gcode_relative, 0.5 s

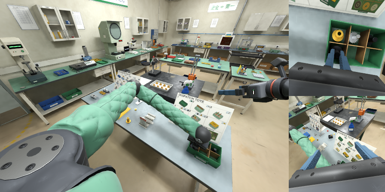R 673 -63 526, 56 63 -54, 76 -65 4, 110. L 638 -35 75, 30 -3 -95, -9 -100 0, 17. Base. Camera 137 50 758, 67 47 -57, 57 -82 -1

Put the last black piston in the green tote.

T2 G91 G1 X-0.6 Y-0.6 Z-24.8 A0.0 B0.0 C0.0 S32.1
